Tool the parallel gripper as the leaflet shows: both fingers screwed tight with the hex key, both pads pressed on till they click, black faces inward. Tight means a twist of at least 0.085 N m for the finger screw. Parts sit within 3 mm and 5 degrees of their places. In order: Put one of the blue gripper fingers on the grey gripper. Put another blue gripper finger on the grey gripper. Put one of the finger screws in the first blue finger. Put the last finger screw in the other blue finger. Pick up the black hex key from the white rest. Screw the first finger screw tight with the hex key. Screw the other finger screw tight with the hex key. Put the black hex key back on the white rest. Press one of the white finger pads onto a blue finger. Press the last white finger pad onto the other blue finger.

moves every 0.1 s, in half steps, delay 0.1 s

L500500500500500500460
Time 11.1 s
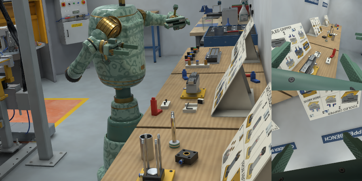C517 R490583693593513467534496594110e403621756 L554570785507507400401510494110e570580909

L502508501503500500460
L505522504507498501460
L511546511513496503475
L519572518520494503500
L523592526528494504500
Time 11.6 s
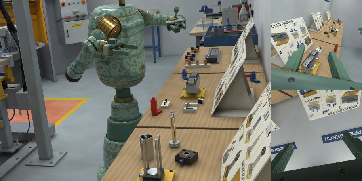C517 R490583693593513467534496594110e403621756 L555575786508512401401509493052e569580910

L522602530529494505500
L520606536531494506500
L516604541531494506500
L513600548531496506500
L509600553532496507500
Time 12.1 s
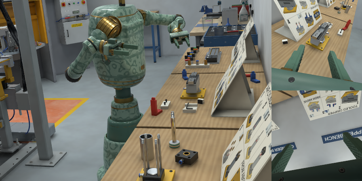C517 R490583693593513467534496594110e403621756 L561605796512540409401507490052e567579917

L504596556531496509500
L502594560528496509500e484504523
L499590563528496509500e484504523
L495582562528498509500e487500520
L494564551522498507500e491498515
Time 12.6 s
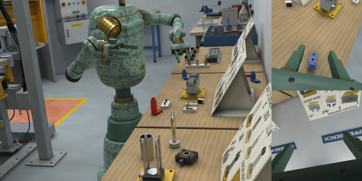C517 R490583693593513467534496594110e403621756 L562630812511564424401502488052e563579924

L493544535514500505500
L498522519508500503500
L499506507504500501500
hold
hold
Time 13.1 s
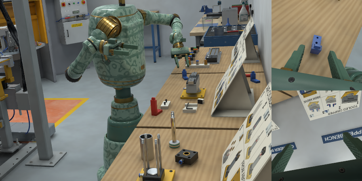C517 R490583693593513467534496594110e403621756 L561638818509571430401500487052e561578926

L500500500
L500500500497500500500
L499502502493500499500
L500504503490500497500
L499504504487502497500
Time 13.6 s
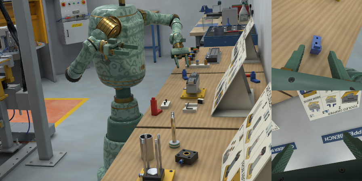C517 R490583693593513467534496594110e403621756 L561638818509569428401500488052e560579927

L498502503488502499500
L499502502491502498500
hold
hold
hold
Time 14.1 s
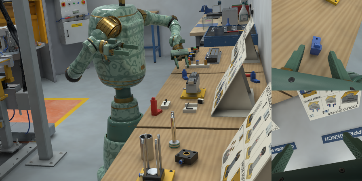C517 R490583693593513467534496594110e403621756 L561639819509563423401501489052e557581930

L501506496
L500514490
L502524481
L502532474
L502534474
L502528478
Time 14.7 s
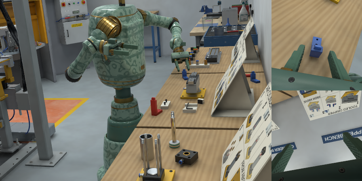C517 R490583693593513467534496594110e403621756 L562644815509563423401501489052e559585926

L501520486
L502512491
L501504496
hold
hold
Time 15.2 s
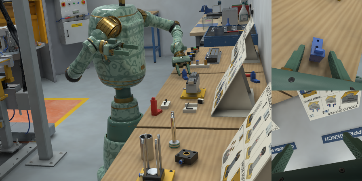C517 R490583693593513467534496594110e403621756 L562649811509563423401501489052e560589922

L498500499500498500460
L498500499500498500460
L498500499500500500460
L500500500500500500490
L500500500500500500490
L500498500501500498490
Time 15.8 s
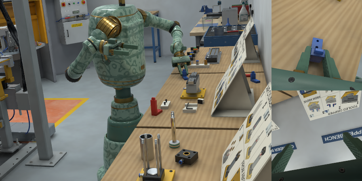C517 R490583693593513467534496594110e403621756 L562649811510563423401501488025e560590922

L500490500
L500476500
L500452500
L500428500
L498406499497500500500
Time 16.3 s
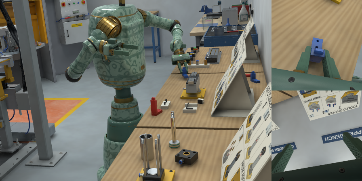C517 R490583693593513467534496594110e403621756 L562644811510563423401501488025e561587922

L498396499
L501394498
L501400498
L500424497
L498452499
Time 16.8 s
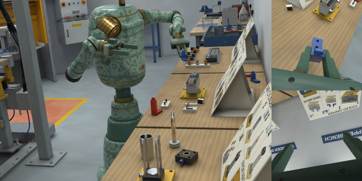C517 R490583693593513467534496594110e403621756 L562618811510563423401501488025e563571925

L500476500
hold
hold
hold
B502497499
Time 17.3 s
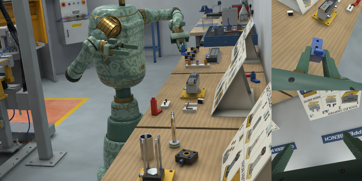C517 R490583693593513467534496594110e403621756 L562612811510563423401501488025e563567925

B506489495
B512477490
B517466485
B522457481
B526449478
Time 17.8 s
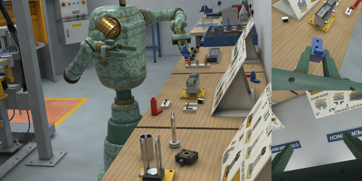C517 R487583680592513463537497593110e402621748 L563612795507562422400501492025e567567913

B528445477
B528444476
R498500499 B527447477
B525451479
B521459483
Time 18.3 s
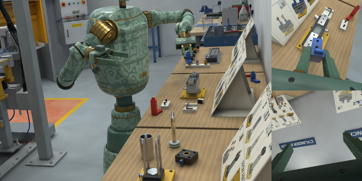C517 R478583649589513456544496590110e398621721 L562612758501563422400501499025e576567872

B516470487
B509482492
B504492497
hold
hold
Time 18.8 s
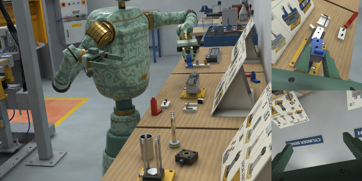C517 R472583633587513453548496588110e395621709 L561612738498563422400501504025e580567851

hold
hold
hold
hold
hold
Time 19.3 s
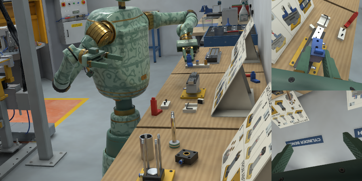C517 R472583633587513453548496588110e395621709 L561612738498563422400501503025e580567851

hold
L497504488500504500500
L495508474500508503500
L495516448501516506500
L496522426501522506500
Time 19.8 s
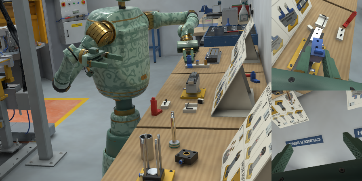C517 R472583633587513453548496588110e395621709 L560613735494563422400500508025e581568848

L499524416500522500500
L505520418498518496500
L507512439498512496500
L505506464497508498500
L505502484
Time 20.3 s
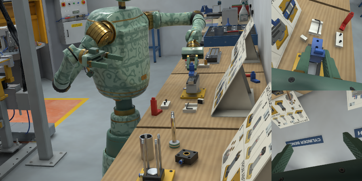C517 R472583633587513453548496588110e395621709 L560618715481563425403500525025e586567827

hold
L500498500
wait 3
L498500503
L496502505501502498500
L495506504
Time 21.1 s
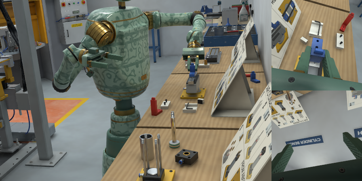C517 R472583633587513453548496588110e395621709 L561619714480562424403500525025e586568825

L495512504503504500500
L495516504
L498516503
L499516502
L500516500
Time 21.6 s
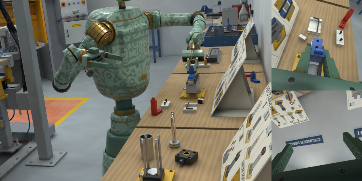C517 R472583633587513453548496588110e395621709 L559622715479564426404500528025e586569825

L500512500
L500506500
hold
hold
L499502502500500500527
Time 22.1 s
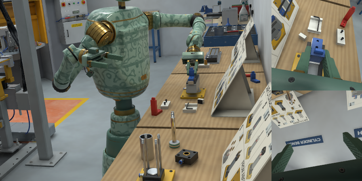C517 R472583633587513453548496588110e395621709 L559624715479563425404500528025e586570824

L499500502
L500498500
L500496500
L501490506
L502482514
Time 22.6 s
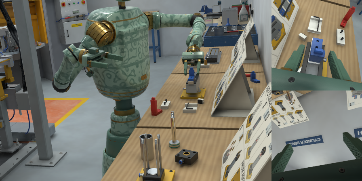C517 R472583633587513453548496588110e395621709 L559624715479563425404500528052e586570825

L506468525
L511456534503496502500
L528454545512486507500
L546460551521472512500
L571476555529456518500
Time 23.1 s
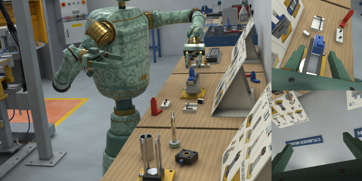C517 R472583633587513453548496588110e395621709 L564615724482567428402496520052e585563833

L591494558535442520500
L604508558538434519500e493452512
L608516556535430517500e496456495
L609522555533428513500e497464488
L609526555531426509500e500470477
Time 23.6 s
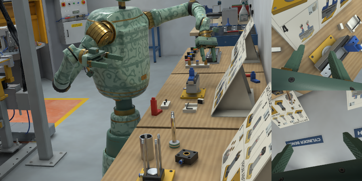C517 R472583633587513453548496588110e395621709 L590615738505585448409482462052e583552838

L611528553526424505500e502478471
L611530553523422500500e503478464
L609532552519422495500
L609534552517420491500e508506453
L606538549514422485500e512522451
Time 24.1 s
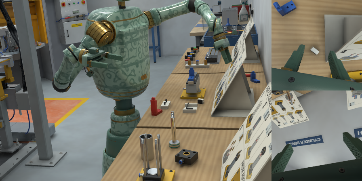C517 R472583633587513453548496588110e395620709 L619623752530593479457494410052e584546831

L604542548512422481500e511538447
L597546545507426478500e509544446
L586550542504432475500e507554445
L562542531504448478500e503550454
L536530518502466484500e501540470
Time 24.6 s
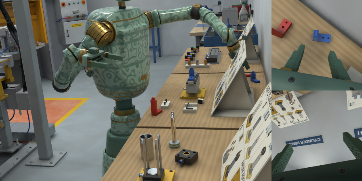C517 R472583633587513453548496588110e395621709 L644635763548587512521502402052e586556817

L517514508500484490500
L505504504501494496500
hold
hold
L504508501500502500490
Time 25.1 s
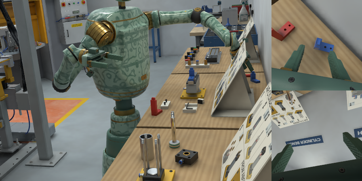C517 R472583633587513453548496588110e395621709 L647638765551584518532501405052e586562813

L513516503500504500500
L522528504500506500500
L528538506500508497500
L525542507500506497500
L521538506500504500500
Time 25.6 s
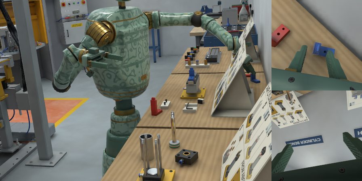C517 R472583633587513453548496588110e395621709 L652645766552584516528501404042e586566812

L515524504
L508514503
L502506501
hold
hold
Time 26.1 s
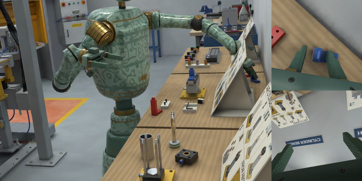C517 R472583633587513453548496588110e395621709 L655650767552584515527501404042e586572810

L500498500498500499460
L500498500498500499460
L500498500500500500469
hold
hold
hold
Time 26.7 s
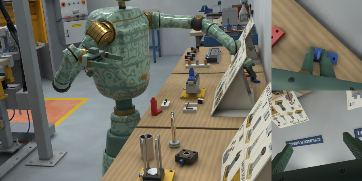C517 R472583633587513453548496588110e395621709 L655650767552584515527501404013e586572810

L500490500
L498478499500498500500
L490456497495490504500
L476442494488478506500
L455434486479456511500e501450508
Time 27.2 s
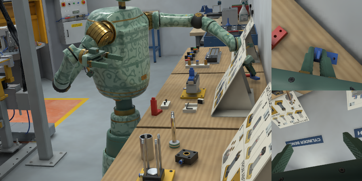C517 R472583633587513453548496588110e395621709 L654644766550585515531498405013e586569811

L432436477472438519500e500446497
L415442469473426522500e496448489
L403450465474420523500e494454488
L397456463477418523500e495456481
L394462463483416522500
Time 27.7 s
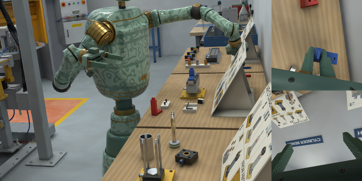C517 R472583633587513453548496588110e395621709 L633628759526595517581488442013e586556811

L390466462487414523500
L391468461493414522500
L391470461500414523500e493484477
L389472460504414524500e498498480
L387476460509414525500e499502482
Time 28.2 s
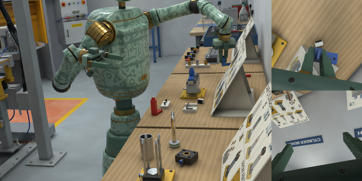C517 R472583633587513453548496588110e395621709 L605620749494598518598503517013e584546806

L388480461513416523500e499502479
L389484460520418523500e497510475
L389490460524418524500e498520476
L395502462527422524500e502536481
L409512467527430521500e505552484
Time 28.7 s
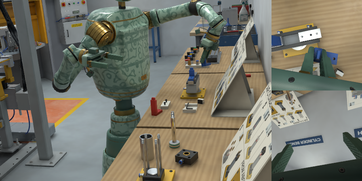C517 R472583633587513453548496588110e395621709 L576616739463591517558509581013e583548800

L434518477522448517500e505550491
L460516487516466512500e502536497
L481510492508482506500e501522498
hold
hold
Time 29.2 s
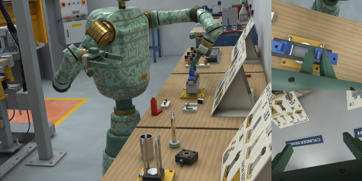C517 R472583633587513453548496588110e395621709 L563619735448584514526500597013e583558798

L499500502
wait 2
L502502501
L500506503502502501500
L500512503
L499516502500502500500
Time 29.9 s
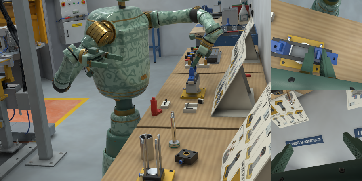C517 R472583633587513453548496588110e395620709 L563621735448584515527499596013e583559798

L499520502
L499520502
L500514500
L500508500
hold
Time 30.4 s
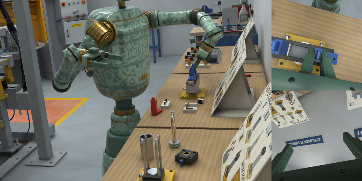C517 R472583633587513453548496588110e395620709 L563625735448584515527500596013e583562797

hold
hold
R515502504505496496460 L499502502500500500529
R534506511513490493460 L500500500
R562512521524482488460
R585514528534476483472
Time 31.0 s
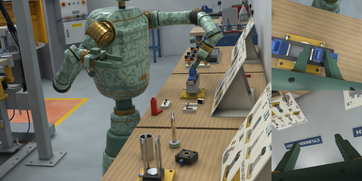C517 R475584634589513456545491589070e396621707 L563625735448584515527500596042e583562797

R597514538539472482500 L503492500
R603510547539468485500 L507482498
R602506554539466489500 L512466497
R597504560537466491500 L521452496500498500500e500494503
R592500567535466497500 L530446501498488496500e505496519
